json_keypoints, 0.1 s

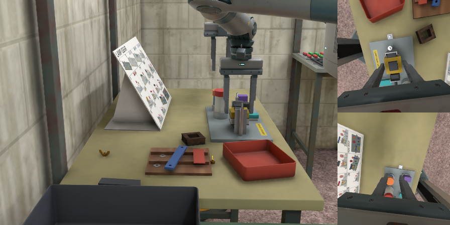R 426 -341 168, 0 0 -100, -100 -1 0, 40. L 386 -77 80, 0 0 -100, 100 0 0, 68. Base. Camera 562 1195 454, 4 -96 -29, -100 -4 0
{"right": {"points": [426.5, -341.0, 287.7, 456.0, -340.7, 167.6, 396.2, -341.2, 167.8]}, "left": {"points": [386.3, -76.9, 199.6, 429.9, -76.8, 79.5, 342.3, -76.7, 79.7]}, "base": [0.0, 0.0, 0.000]}

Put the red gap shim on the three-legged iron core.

{"right": {"points": [425.9, -340.9, 288.2, 455.5, -340.5, 168.1, 395.7, -341.0, 168.3]}, "left": {"points": [391.8, -71.9, 227.2, 435.2, -70.3, 107.1, 347.7, -73.0, 107.3]}}
